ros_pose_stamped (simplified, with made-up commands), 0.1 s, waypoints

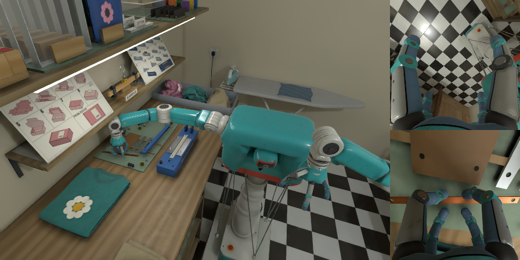R 165 -812 845, -1 1 -100, 55 84 0, 35, tips 0 -24 123, 24 0 123, 0 24 123, -24 0 123. L 399 131 1164, 1 0 -100, 0 -100 0, 126, tips 0 73 123, 73 0 123, 0 -73 123, -73 0 123. Base. Camera 1015 -76 1773, -78 -24 -58, -33 94 4
right_pose: {position: {x: 0.1655, y: -0.8123, z: 0.8447}, orientation: {x: -0.286, y: -0.958, z: -0.003, w: 0.005}}
right_gripper: {position: 0.0346}
right_thumb: {thumb_x: 0.0000, thumb_y: -0.0241, thumb_z: 0.1231}
right_index: {index_x: 0.0237, index_y: 0.0000, index_z: 0.1232}
right_middle: {middle_x: 0.0000, middle_y: 0.0239, middle_z: 0.1235}
right_ring: {ring_x: -0.0239, ring_y: 0.0000, ring_z: 0.1232}
left_pose: {position: {x: 0.3985, y: 0.1315, z: 1.1645}, orientation: {x: -1.000, y: 0.000, z: -0.004, w: 0.001}}
left_gripper: {position: 0.1261}
left_thumb: {thumb_x: 0.0000, thumb_y: 0.0727, thumb_z: 0.1231}
left_index: {index_x: 0.0728, index_y: 0.0000, index_z: 0.1231}
left_middle: {middle_x: 0.0000, middle_y: -0.0728, middle_z: 0.1231}
left_ring: {ring_x: -0.0728, ring_y: 0.0000, ring_z: 0.1231}
base: {forward: 0.0000, left: 0.0000, turn_left: 0.000}

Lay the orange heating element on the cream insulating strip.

right_pose: {position: {x: 0.1680, y: -0.8135, z: 0.8407}, orientation: {x: -0.287, y: -0.958, z: -0.003, w: 0.005}}
right_gripper: {position: 0.0345}
right_thumb: {thumb_x: 0.0000, thumb_y: -0.0242, thumb_z: 0.1224}
right_index: {index_x: 0.0240, index_y: 0.0000, index_z: 0.1233}
right_middle: {middle_x: 0.0000, middle_y: 0.0238, middle_z: 0.1235}
right_ring: {ring_x: -0.0242, ring_y: 0.0000, ring_z: 0.1233}
left_pose: {position: {x: 0.3985, y: 0.1308, z: 1.1641}, orientation: {x: -1.000, y: 0.000, z: -0.001, w: 0.000}}
base: {forward: 0.0001, left: 0.0000, turn_left: -0.001}
